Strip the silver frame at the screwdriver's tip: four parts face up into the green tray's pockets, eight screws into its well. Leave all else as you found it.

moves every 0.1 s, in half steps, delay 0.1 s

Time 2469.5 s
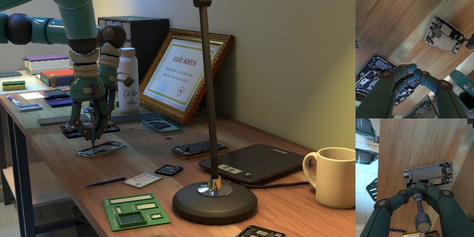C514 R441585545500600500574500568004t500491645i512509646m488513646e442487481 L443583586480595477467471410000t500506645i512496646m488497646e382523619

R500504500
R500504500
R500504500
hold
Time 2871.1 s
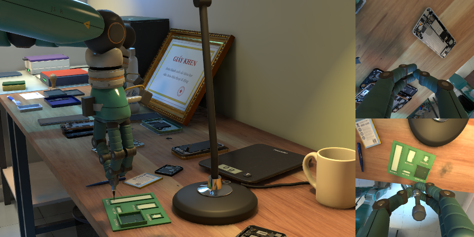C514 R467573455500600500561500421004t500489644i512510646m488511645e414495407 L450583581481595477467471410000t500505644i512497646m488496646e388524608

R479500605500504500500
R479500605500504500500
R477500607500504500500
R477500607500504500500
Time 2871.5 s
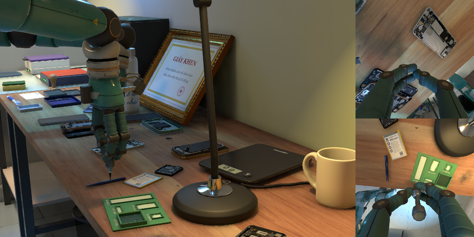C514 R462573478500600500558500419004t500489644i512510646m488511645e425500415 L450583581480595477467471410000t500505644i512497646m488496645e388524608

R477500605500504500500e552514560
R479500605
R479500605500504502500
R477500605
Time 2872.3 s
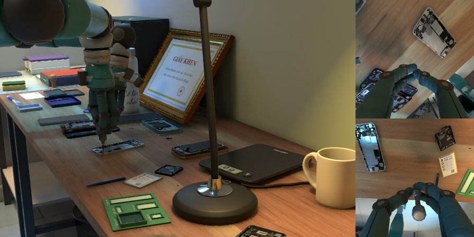C514 R453573523500600499554500416004t500489644i512510646m488511645e445507449 L450583581480595477467471410000t500505644i512497646m488496645e388524608

R480500599502504500500
R480506590500504500500
R485512569
R489528544
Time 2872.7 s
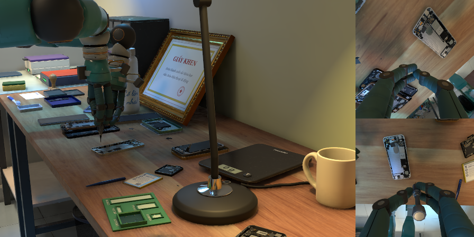C514 R449574540500600500552500414004t500489644i512510646m488511645e447508464 L450583581480595477467471410000t500505644i512497646m488496645e388524608

R495536519
R501534506
R502520500
hold
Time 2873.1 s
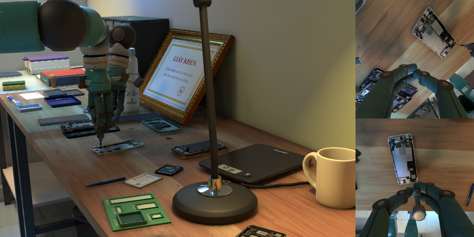C514 R448581544500600500552500414004t500489644i512510646m488511645e448513470 L450583581480595477467471410000t500505644i512497646m488496645e388524608

hold
hold
R500496498
R502492498
hold
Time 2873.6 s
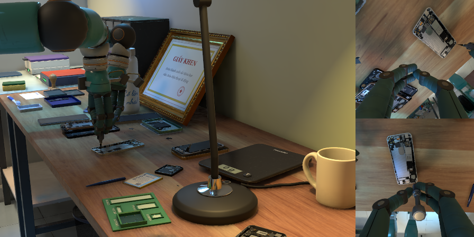C514 R448580544500600500552500414004t500489644i512510646m488511645e448513470 L450583581481595477467471410000t500505644i512497646m488496645e388524608

hold
hold
R502506500
R502512500t500519490i500482491m500484493
R500512500
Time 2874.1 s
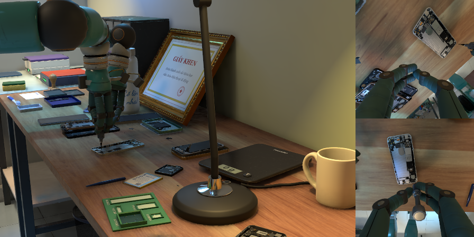C514 R449581544500600500552500414004t500489644i512510646m488511645e448513470 L450583581481595477467471410000t500505644i512497646m488496645e388524608

R500510500
R500506500
R500504500
R500504500
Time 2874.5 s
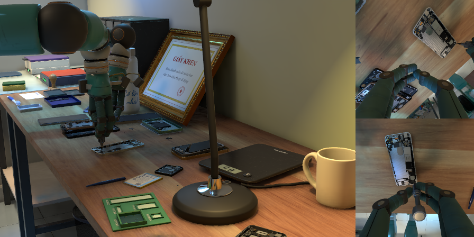C514 R449582544500600500552500414004t500489645i512510646m488511645e448514470 L450583581481595477467471410000t500505644i512497646m488496645e388524608

R500504500
hold
hold
hold
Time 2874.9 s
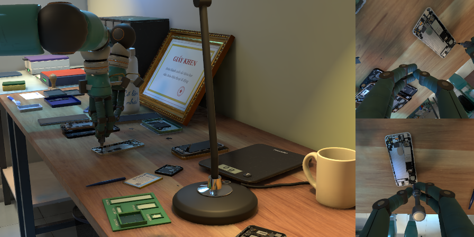C514 R449583544500600500552500414004t500489644i512510646m488511645e448514470 L450583581481595477467471410000t500505644i512497646m488496645e388524608

hold
hold
hold
R500500500
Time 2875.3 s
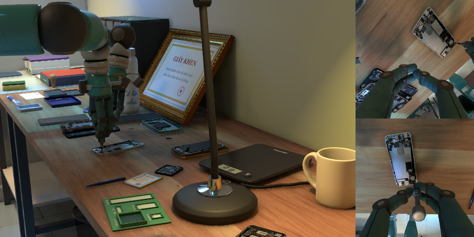C514 R449583544500600500552500414004t500489644i512510646m488511645e448514470 L450583581481595477467471410000t500505644i512497646m488496645e388524608

R500496500
R500496500
hold
hold
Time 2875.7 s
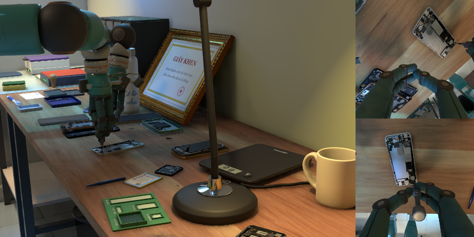C514 R449582544500600500552500414004t500489645i512510646m488511645e448514470 L450583581481595477467471410000t500505644i512497646m488496645e388524608

R500502500
R500504500e500494502
hold
R500504500
hold
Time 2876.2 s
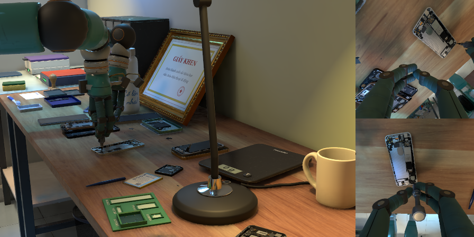C514 R449583544500600500552500414004t500489644i512510646m488511645e448513470 L450583581481595477467471410000t500505644i512497646m488496645e388524608

hold
hold
hold
hold
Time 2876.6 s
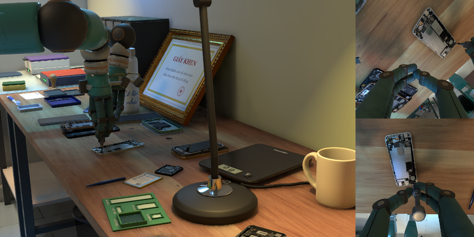C514 R449583544500600500552500414004t500489644i512510646m488511645e448513470 L450583581481595477467471410000t500505644i512497646m488496645e388524608

hold
R500500498
R500496498
R500496500
hold
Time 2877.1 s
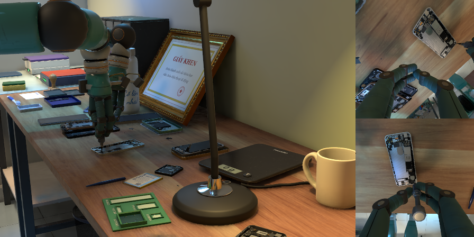C514 R448582544500600500552500414004t500489645i512510646m488511645e448513470 L450583581480595477467471410000t500505644i512497646m488496645e388524608

R500502500
hold
R500504500
R500504500
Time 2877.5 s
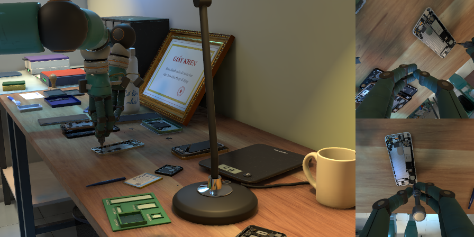C514 R449582544500600500552500414004t500489645i512510646m488511645e448513470 L450583581481595477467471410000t500505644i512497646m488496645e388524608

R500504500
R500506500
hold
hold
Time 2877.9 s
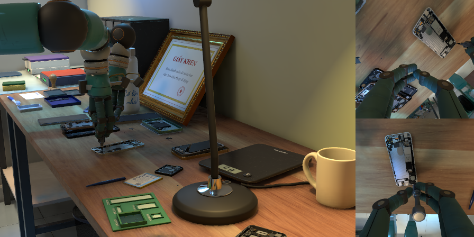C514 R449583544500600500552500414004t500489644i512510646m488511645e448513470 L450583581481595477467471410000t500505644i512497646m488496645e388524608

hold
hold
hold
hold
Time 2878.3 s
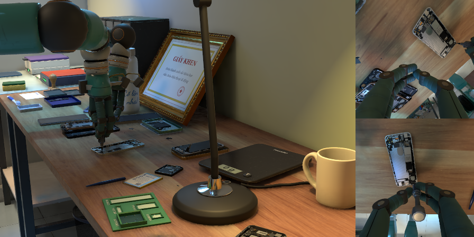C514 R449583544500600500552500414004t500489644i512510646m488511645e448513470 L450583581481595477467471410000t500505644i512497646m488496645e388524608

R500500498
R498496498i500483492m500483492
R498496500
hold
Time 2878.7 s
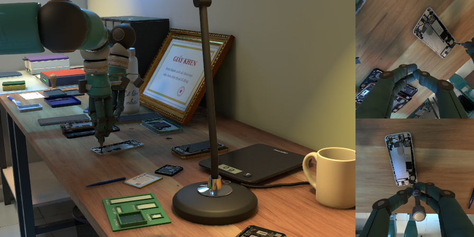C514 R448582544500600500552500414004t500489645i512510646m488511645e448513470 L450583581480595477467471410000t500505644i512497646m488496645e388524608

R500500500
R500502500
R500504500
R500504500
R500504500
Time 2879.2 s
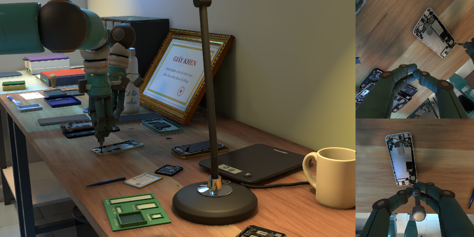C514 R448583544500600500552500414004t500489645i512510646m488511645e448513470 L450583581481595477467471410000t500505644i512497646m488496645e388524608

R500506500
hold
hold
hold
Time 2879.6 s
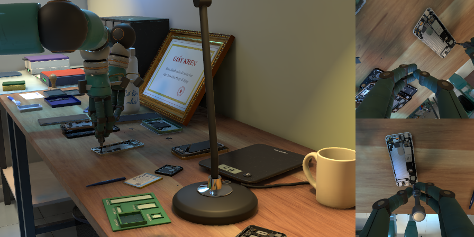C514 R448583544500600500552500414004t500489644i512510646m488511645e448513470 L450583581481595477467471410000t500505644i512497646m488496645e388524608

hold
R500500498
R500496498
R500496500
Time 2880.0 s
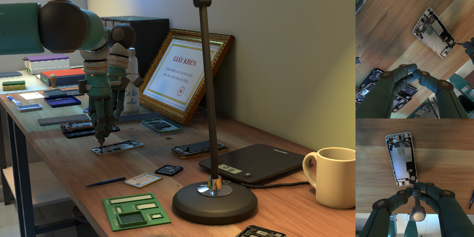C514 R448582544500600500552500414004t500489645i512510646m488511645e448513470 L450583581481595477467471410000t500505644i512497646m488496645e388524608

R500496500
R500500500
R500502500
R500504500
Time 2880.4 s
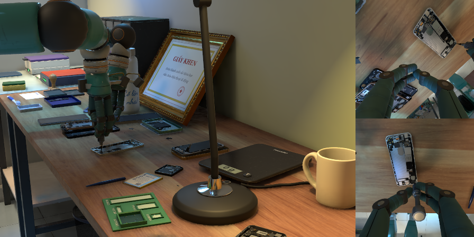C514 R448582544500600500552500414004t500489645i512510646m488511645e448513470 L450583581481595477467471410000t500505644i512497646m488496645e388524608

R500504500
R500504500
R500504500
hold
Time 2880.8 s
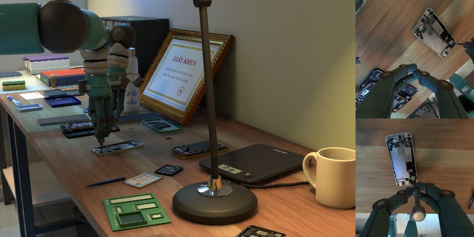C514 R448583544500600500552500414004t500489645i512510646m488511645e448513470 L450583581481595477467471410000t500505644i512497646m488496645e388524608

hold
hold
R500500498
R500496498
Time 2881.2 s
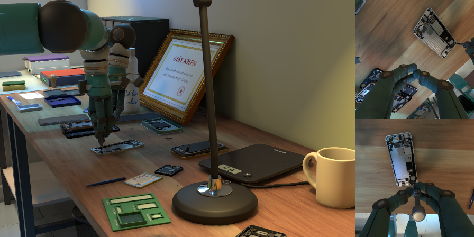C514 R448583544500600500552500414004t500489645i512510646m488511645e448513470 L450583581481595477467471410000t500505644i512497646m488496645e388524608

hold
R500496500
R500500500
R500502500
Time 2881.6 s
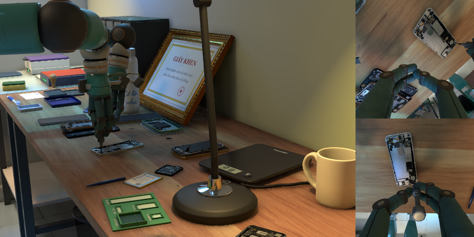C514 R448582544500600500552500414004t500489645i512510646m488511645e448513470 L450583581481595477467471410000t500505644i512497646m488496645e388524608

R500504500
R500504500
R500504500
hold
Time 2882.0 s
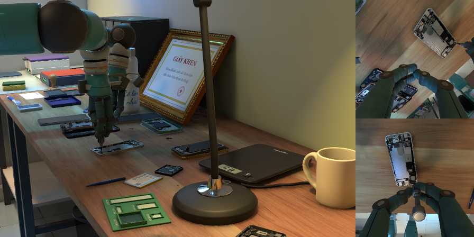C514 R448583544500600500552500414004t500489645i512510646m488511645e448513470 L450583581481595477467471410000t500505644i512497646m488496645e388524608

R500504498
hold
hold
R500504500
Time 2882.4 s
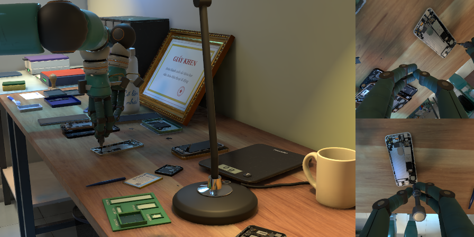C514 R448583544500600500552500414004t500489644i512510646m488511645e448513470 L450583581481595477467471410000t500505644i512497646m488496645e388524608

hold
hold
R500502500
R498498500
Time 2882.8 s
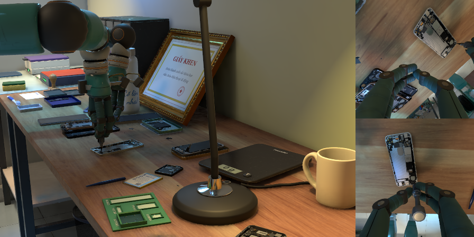C514 R448583544500600500552500414004t500489644i512510646m488511645e448514470 L450583581481595477467471410000t500505644i512497646m488496645e388524608

R498496498
hold
hold
R500502500
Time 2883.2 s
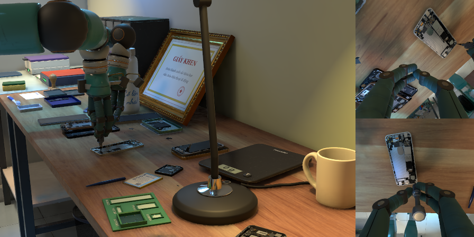C514 R448582544500600500552500414004t500489645i512510646m488511645e448513470 L450583581480595477467471410000t500505644i512497646m488496645e388524608

hold
R500504500
R500504500
R500504500
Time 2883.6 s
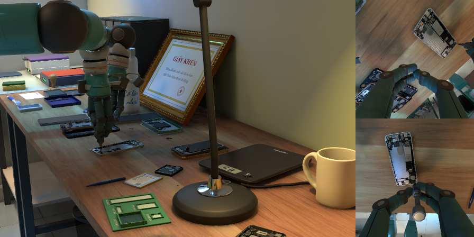C514 R448583544500600500552500414004t500489645i512510646m488511645e448513470 L450583581481595477467471410000t500505644i512497646m488496645e388524608

R500506500
hold
hold
hold
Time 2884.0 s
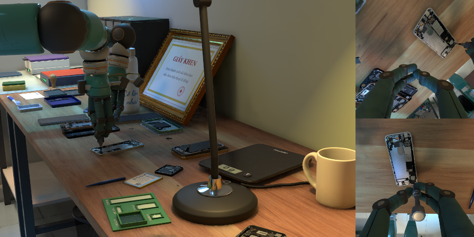C514 R448583544500600500552500414004t500489644i512510646m488511645e448514470 L450583581481595477467471410000t500505644i512497646m488496645e388524608

R500504500500472500500
R500504498500440500500
R498504498498416500500e500498500
R498504498498402500500
